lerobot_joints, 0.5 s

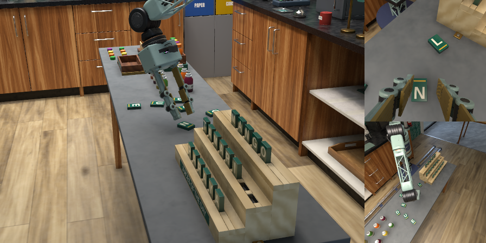R joints 43 74 50 7 86 -163, 712 -569 68, -27 43 -86, 88 48 -4, 50. Torso joints 226. Camera 1034 858 642, -20 -90 -39, -97 23 -2
{"j1.pos": 42.7, "j2.pos": 74.4, "j3.pos": 49.5, "j4.pos": 7.4, "j5.pos": 85.7, "j6.pos": -163.4, "grip.pos": 28, "t1.pos": 226.0}

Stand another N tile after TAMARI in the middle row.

{"j1.pos": 42.7, "j2.pos": 75.3, "j3.pos": 48.0, "j4.pos": 5.5, "j5.pos": 86.2, "j6.pos": -170.4, "grip.pos": 28, "t1.pos": 226.1}
